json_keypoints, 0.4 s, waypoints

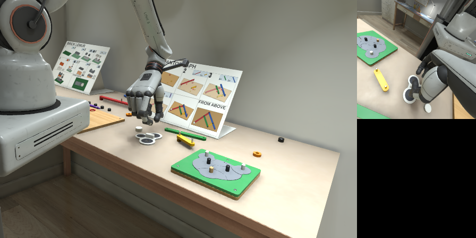R 402 -226 64, -9 -19 -98, -97 23 4, 12, tips 24 42 155, 25 90 157, 9 62 105, -14 57 94, -31 56 84. Base. Camera -452 -454 369, 94 15 -30, 19 -98 9
{"arm": {"points": [412.8, -203.4, 181.0, 418.1, -229.6, 62.9, 386.8, -222.2, 64.3], "thumb": [24.4, 42.5, 154.5], "index": [24.9, 90.2, 156.8], "middle": [9.2, 61.6, 105.1], "ring": [-13.8, 56.9, 94.2], "little": [-30.5, 55.7, 84.2]}, "base": [0.0, 0.0, 0.000]}

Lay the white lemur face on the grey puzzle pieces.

{"arm": {"points": [421.9, -188.3, 158.4, 429.2, -211.1, 39.7, 397.4, -205.6, 41.1], "thumb": [24.4, 43.0, 155.2], "index": [24.9, 90.3, 156.8], "middle": [8.8, 61.8, 104.8], "little": [-29.7, 55.8, 83.8]}, "base": [-0.1, 0.0, 0.000]}
